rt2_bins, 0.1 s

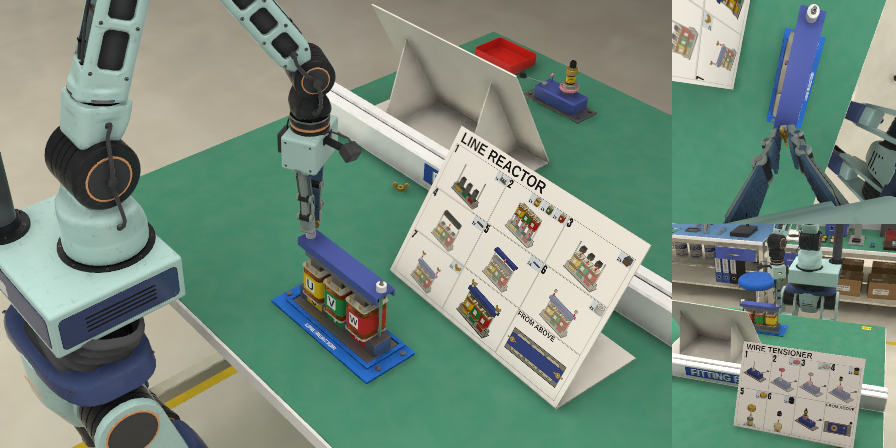R 357 -94 183, 0 1 -100, -89 -47 0, 14. Base. Camera -452 -1120 1165, 51 61 -61, 77 -64 0

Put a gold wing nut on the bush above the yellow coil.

0 128 128 128 128 128 88 255 128 128 128
